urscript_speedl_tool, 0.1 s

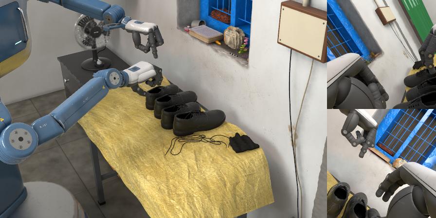R -91 861 1642, 38 84 39, 61 -54 58, 47, tips 21 32 177, 33 100 178, 9 101 178, -14 57 94, -30 55 85. L -74 799 1849, 39 88 -27, -82 46 33, 0, tips 30 -63 114, 25 -68 177, 9 -62 105, -14 -57 94, -32 -55 85. Camera 1758, -2 51 86, 100 4 0

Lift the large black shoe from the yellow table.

speedl(in_tool([0.006, 0.008, 0.093, 0.09, -0.06, -0.05]), a=5) # right
rq_move(167) # right
set_thumb([0.000, 0.000, 0.000]) # right
set_index([0.000, 0.000, 0.000]) # right
set_middle([0.000, 0.000, 0.000]) # right
set_ring([0.000, 0.000, 0.000]) # right
set_little([0.000, 0.000, 0.000]) # right
speedl(in_tool([0.022, -0.004, 0.008, -0.37, -0.10, 0.46]), a=5) # left
rq_move(255) # left
set_thumb([0.000, 0.000, 0.000]) # left
set_index([0.000, 0.000, 0.000]) # left
set_middle([0.000, 0.000, 0.000]) # left
set_ring([0.000, 0.000, 0.000]) # left
set_little([0.000, 0.000, 0.000]) # left
